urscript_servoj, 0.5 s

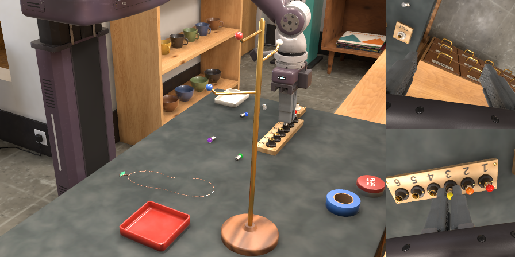R joints -9 78 4 47 -1 50 8, 612 -106 50, 2 0 -100, -1 100 0, 9. L joints -5 39 14 81 1 46 20, 528 150 202, 0 -1 -100, -28 96 -1, 94. Torso joints 775. Camera 946 -1073 526, -46 76 -45, 86 52 -1
servoj([-0.1534, 1.3682, 0.0624, 0.8196, -0.0106, 0.8651, 0.1470]) # right
rq_move(230) # right
servoj([-0.0788, 0.6777, 0.2480, 1.4119, 0.0135, 0.7997, 0.3500]) # left
rq_move(0) # left
set_torso([0.775])

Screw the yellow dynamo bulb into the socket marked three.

servoj([-0.1516, 1.3770, 0.0649, 0.7959, -0.0031, 0.8855, 1.3385]) # right
rq_move(231) # right
